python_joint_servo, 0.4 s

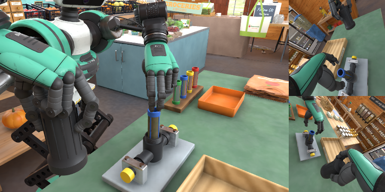R joints 9 71 57 97 89 -111 -20, 352 -535 272, 0 2 -100, 95 32 1, 40, tips 15 19 124, 24 74 125, 6 73 125, -10 43 56, -22 42 51. L joints 115 -12 -86 66 96 -60 13, 439 -288 203, -1 0 -100, -37 93 0, 62, tips 15 -8 124, 24 -85 126, 6 -86 125, -10 -41 66, -21 -39 59. Torso joints 204. Base. Camera 534 -776 441, -21 88 -42, 97 23 0
right.servo_j([0.151, 1.231, 1.003, 1.694, 1.552, -1.945, -0.348])
right.gripper.move(0.040)
right.move_thumb(0.015, 0.019, 0.124)
right.move_index(0.024, 0.074, 0.125)
right.move_middle(0.006, 0.073, 0.125)
right.move_ring(-0.010, 0.043, 0.056)
right.move_little(-0.022, 0.042, 0.051)
left.servo_j([2.012, -0.213, -1.503, 1.157, 1.673, -1.050, 0.231])
left.gripper.move(0.062)
left.move_thumb(0.015, -0.008, 0.124)
left.move_index(0.024, -0.085, 0.126)
left.move_middle(0.006, -0.086, 0.125)
left.move_ring(-0.010, -0.041, 0.066)
left.move_little(-0.021, -0.039, 0.059)
torso.move(0.204)
base.move(0.000, 0.000, 0.000)

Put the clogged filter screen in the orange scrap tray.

right.servo_j([0.132, 1.240, 1.024, 1.697, 1.528, -1.948, -0.330])
right.gripper.move(0.025)
right.move_thumb(0.018, 0.055, 0.112)
right.move_index(0.022, 0.053, 0.120)
right.move_middle(0.005, 0.055, 0.119)
right.move_little(-0.021, 0.042, 0.051)
left.servo_j([2.011, -0.211, -1.502, 1.157, 1.674, -1.051, 0.230])
left.gripper.move(0.063)
